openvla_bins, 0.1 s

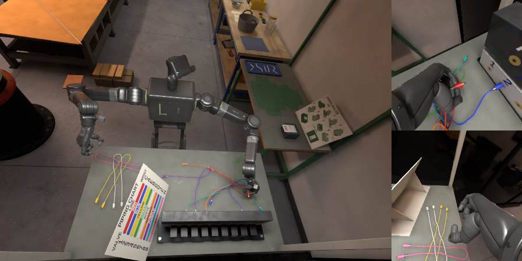R -513 100 925, 17 68 71, -47 69 -55, 25, tips 16 19 106, 16 74 108, 6 44 74, -10 40 66, -21 39 60. L 333 408 1156, -37 77 52, -92 -24 -30, 2, tips 17 -34 105, 19 -58 107, 7 -45 63, -10 -43 56, -22 -41 51. Base. Camera 2057, 15 -56 -81

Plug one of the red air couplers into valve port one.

128 128 128 128 128 128 67 128 128 128 128 128 128 128 128 128 128 128 128 128 128 128 129 142 126 129 124 124 0 129 126 127 129 129 127 128 128 128 128 128 128 128 128 128 128 128 128
